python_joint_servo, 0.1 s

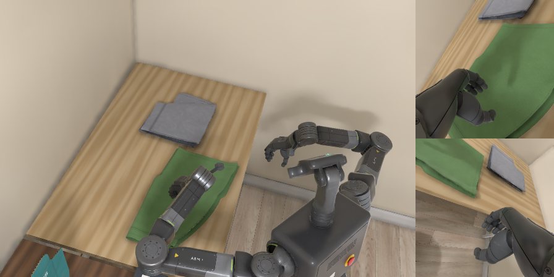R joints 74 72 -53 132 72 -81 40, 421 -258 77, -12 -3 -99, 95 27 -13, 47, tips 15 16 125, 21 78 125, 4 78 125, -13 79 122, -28 81 109. L joints 99 46 -82 118 64 -89 74, 499 152 78, -13 -1 -99, -99 -6 13, 48, tips 15 -15 125, 21 -79 126, 4 -78 125, -12 -79 122, -28 -79 109. Torso joints 166. Base. Camera -198 788 1424, 48 -49 -73, -64 -76 9
right.servo_j([1.290, 1.261, -0.924, 2.300, 1.263, -1.409, 0.707])
right.gripper.move(0.047)
right.move_thumb(0.015, 0.016, 0.125)
right.move_index(0.021, 0.078, 0.125)
right.move_middle(0.004, 0.078, 0.125)
right.move_ring(-0.013, 0.079, 0.122)
right.move_little(-0.028, 0.081, 0.109)
left.servo_j([1.731, 0.794, -1.430, 2.052, 1.111, -1.548, 1.294])
left.gripper.move(0.048)
left.move_thumb(0.015, -0.015, 0.125)
left.move_index(0.021, -0.079, 0.126)
left.move_middle(0.004, -0.078, 0.125)
left.move_ring(-0.012, -0.079, 0.122)
left.move_little(-0.028, -0.079, 0.109)
torso.move(0.166)
base.move(0.000, 0.000, 0.000)

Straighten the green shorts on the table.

right.servo_j([1.301, 1.224, -0.919, 2.259, 1.306, -1.393, 0.590])
right.gripper.move(0.046)
right.move_thumb(0.015, 0.017, 0.125)
right.move_index(0.021, 0.075, 0.125)
right.move_middle(0.004, 0.076, 0.125)
right.move_ring(-0.013, 0.076, 0.122)
right.move_little(-0.028, 0.080, 0.110)
left.servo_j([1.733, 0.759, -1.424, 1.986, 1.115, -1.511, 1.209])
left.gripper.move(0.043)
left.move_thumb(0.015, -0.018, 0.125)
left.move_index(0.021, -0.076, 0.126)
left.move_middle(0.004, -0.076, 0.125)
left.move_ring(-0.012, -0.076, 0.122)
base.move(0.000, 0.000, -0.001)
